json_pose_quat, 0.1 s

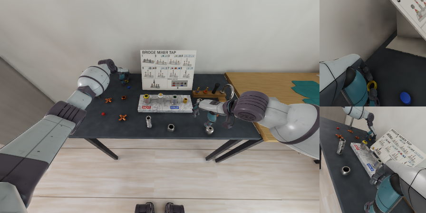R 524 -226 898, 1 0 -100, 83 55 1, 56, tips 22 20 153, 34 96 154, 9 96 154. L 989 319 784, 3 -1 -100, -93 36 -3, 14, tips 24 -33 134, 26 -80 136, 9 -55 92. Base. Head 1 52. Camera 203 1 1407, 62 1 -78, 2 -100 0
{"right": {"position": [0.524, -0.226, 0.898], "rotation": [0.004, 0.472, 0.881, 0.003], "gripper": 0.056, "thumb": [0.022, 0.020, 0.153], "index": [0.034, 0.096, 0.154], "middle": [0.009, 0.096, 0.154]}, "left": {"position": [0.989, 0.319, 0.784], "rotation": [0.009, -0.566, 0.824, -0.010], "gripper": 0.014, "thumb": [0.024, -0.033, 0.134], "index": [0.026, -0.080, 0.136], "middle": [0.009, -0.055, 0.092]}, "base": [0.000, 0.000, 0.000], "head": [0.017, 0.901]}

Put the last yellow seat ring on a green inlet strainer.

{"right": {"position": [0.524, -0.226, 0.899], "gripper": 0.055, "thumb": [0.022, 0.020, 0.154], "middle": [0.009, 0.097, 0.155]}, "left": {"position": [0.989, 0.320, 0.783], "gripper": 0.010, "thumb": [0.025, -0.036, 0.132], "index": [0.026, -0.077, 0.134], "middle": [0.009, -0.054, 0.088]}}
